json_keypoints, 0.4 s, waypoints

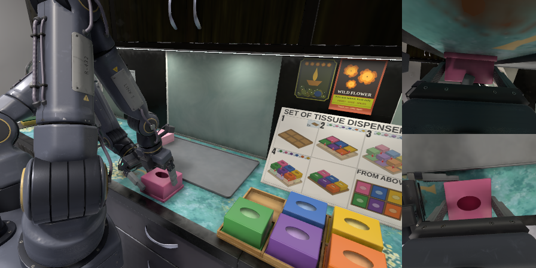R 387 -107 54, 30 0 -95, 2 -100 0, 100. L 387 -73 33, 1 -88 -47, 100 1 0, 110. Base. Camera -81 -565 462, 78 51 -36, 55 -83 3
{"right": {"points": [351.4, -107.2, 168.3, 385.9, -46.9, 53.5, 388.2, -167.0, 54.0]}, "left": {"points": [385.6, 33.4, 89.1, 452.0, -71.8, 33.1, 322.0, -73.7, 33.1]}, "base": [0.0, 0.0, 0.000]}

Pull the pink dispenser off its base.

{"right": {"points": [350.9, -106.1, 167.6, 385.3, -53.0, 52.7, 387.5, -159.0, 53.2]}, "left": {"points": [384.1, 33.4, 88.7, 447.4, -71.4, 32.1, 324.4, -73.6, 32.4]}, "base": [0.2, 0.0, -0.001]}
